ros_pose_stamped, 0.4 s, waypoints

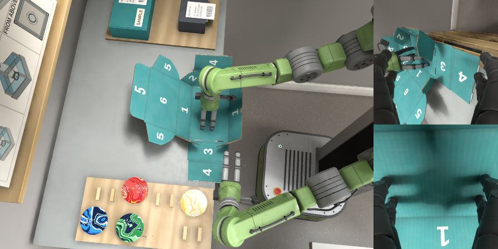R 569 -23 15, 1 0 -100, -7 100 0, 126, tips 18 -74 147, 18 74 147, -18 73 147, -18 -74 147. L 473 226 99, 3 -80 -59, 0 59 -80, 126, tips 18 74 146, 18 -74 146, -18 -74 147, -18 74 147. Base. Camera 572 504 1287, 5 -34 -94, -99 -14 0
right_pose: {position: {x: 0.5688, y: -0.0227, z: 0.0147}, orientation: {x: -0.036, y: 0.999, z: 0.000, w: 0.005}}
right_gripper: {position: 0.1261}
right_thumb: {thumb_x: 0.0182, thumb_y: -0.0741, thumb_z: 0.1465}
right_index: {index_x: 0.0184, index_y: 0.0737, index_z: 0.1467}
right_middle: {middle_x: -0.0184, middle_y: 0.0735, middle_z: 0.1469}
right_ring: {ring_x: -0.0184, ring_y: -0.0740, ring_z: 0.1471}
left_pose: {position: {x: 0.4727, y: 0.2257, z: 0.0990}, orientation: {x: -0.008, y: 0.893, z: -0.450, w: 0.011}}
left_gripper: {position: 0.1261}
left_thumb: {thumb_x: 0.0185, thumb_y: 0.0744, thumb_z: 0.1462}
left_index: {index_x: 0.0184, index_y: -0.0743, index_z: 0.1465}
left_middle: {middle_x: -0.0184, middle_y: -0.0744, middle_z: 0.1469}
left_ring: {ring_x: -0.0184, ring_y: 0.0744, ring_z: 0.1467}
base: {forward: 0.0000, left: 0.0000, turn_left: 0.000}

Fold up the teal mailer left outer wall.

right_pose: {position: {x: 0.5661, y: -0.0227, z: -0.0013}, orientation: {x: -0.033, y: 0.999, z: 0.001, w: 0.000}}
right_gripper: {position: 0.1171}
right_thumb: {thumb_x: 0.0179, thumb_y: -0.0646, thumb_z: 0.1496}
right_index: {index_x: 0.0184, index_y: 0.0671, index_z: 0.1495}
right_middle: {middle_x: -0.0184, middle_y: 0.0716, middle_z: 0.1469}
right_ring: {ring_x: -0.0184, ring_y: -0.0727, ring_z: 0.1478}
left_pose: {position: {x: 0.4699, y: 0.2283, z: 0.0546}, orientation: {x: -0.008, y: 0.893, z: -0.450, w: 0.009}}
left_thumb: {thumb_x: 0.0185, thumb_y: 0.0751, thumb_z: 0.1462}
left_index: {index_x: 0.0184, index_y: -0.0735, index_z: 0.1468}
left_middle: {middle_x: -0.0184, middle_y: -0.0743, middle_z: 0.1470}
left_ring: {ring_x: -0.0184, ring_y: 0.0743, ring_z: 0.1468}
base: {forward: 0.0001, left: -0.0005, turn_left: 0.000}
